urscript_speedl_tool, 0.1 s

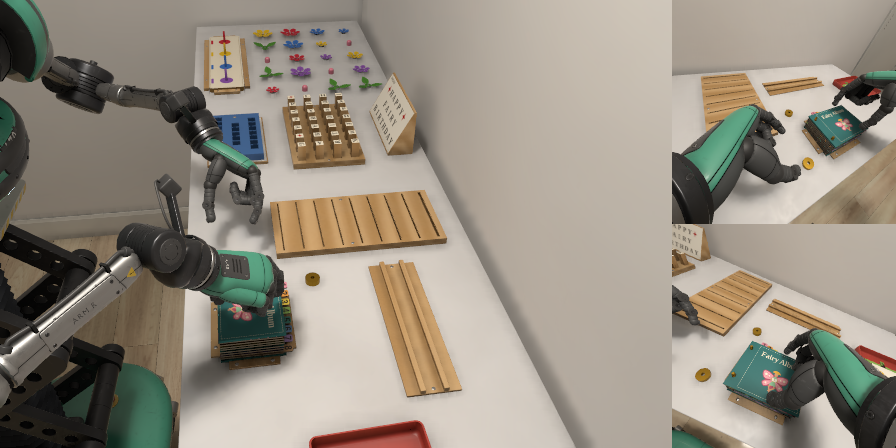R -116 638 637, -7 93 35, 98 0 19, 46, tips 15 6 124, 15 90 126, 6 43 74, -10 41 66, -22 39 60. L -161 639 824, -3 70 -71, -100 -1 3, 38, tips 15 -10 125, 15 -81 125, 6 -43 75, -10 -40 66, -22 -39 60. Base. Camera 719, 1 62 78, 100 -2 0

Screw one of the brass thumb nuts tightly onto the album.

speedl(in_tool([-0.065, 0.001, -0.046, 0.03, 0.95, -0.10]), a=5) # right
rq_move(157) # right
set_thumb([0.000, 0.060, -0.001]) # right
set_index([0.001, 0.017, 0.000]) # right
set_middle([0.000, 0.000, 0.000]) # right
set_ring([0.000, 0.000, -0.011]) # right
set_little([-0.001, 0.010, -0.013]) # right
speedl(in_tool([0.067, 0.019, 0.047, 0.01, -0.90, -0.01]), a=5) # left
rq_move(187) # left
set_thumb([0.002, -0.018, 0.001]) # left
set_index([0.000, -0.029, 0.001]) # left
set_middle([0.000, 0.000, 0.000]) # left
set_ring([0.000, 0.000, 0.000]) # left
set_little([0.000, 0.000, 0.000]) # left
set_base([0.000, 0.000, 0.00])
